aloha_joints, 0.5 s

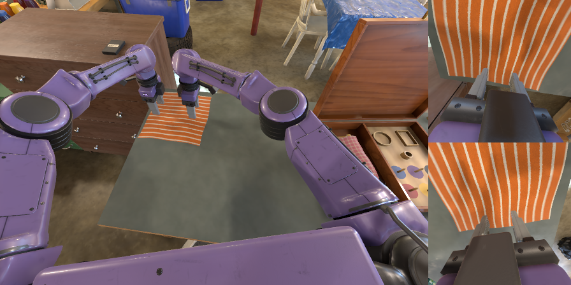R joints 92 -7 73 35 -45 -98 -4, 623 14 47, 0 0 -100, 97 -26 0, 50. L joints 100 12 54 46 -33 -88 -52, 661 159 48, 0 0 -100, -97 26 0, 50. Torso joints 680. Base. Camera 119 -8 582, 53 -6 -84, -12 -99 0
[1.753, 0.205, 0.949, 0.803, -0.569, -1.544, -0.915, 0.54, 1.605, -0.124, 1.275, 0.619, -0.784, -1.714, -0.066, 0.54, 0.680, 0.000, 0.000, 0.000]

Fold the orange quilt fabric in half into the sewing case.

[1.734, 0.198, 0.946, 0.786, -0.576, -1.529, -0.927, 0.54, 1.591, -0.133, 1.268, 0.603, -0.793, -1.699, -0.077, 0.54, 0.680, 0.000, 0.000, 0.001]
